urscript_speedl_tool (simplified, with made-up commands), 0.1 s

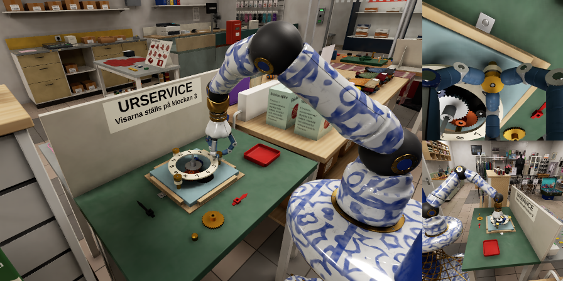R 17 484 742, 0 100 1, 64 0 -77, 22, tips 0 -19 133, 16 10 133, -16 9 133. Base. Camera 549, -1 49 87, 100 2 0

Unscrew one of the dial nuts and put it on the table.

speedl(in_tool([0.000, 0.000, 0.000, 0.00, 0.00, 0.00]), a=5)
rq_move(244)
set_thumb([0.000, 0.052, -0.032])
set_index([-0.067, -0.037, -0.047])
set_middle([0.050, -0.028, -0.046])
set_base([0.000, 0.000, 0.00])
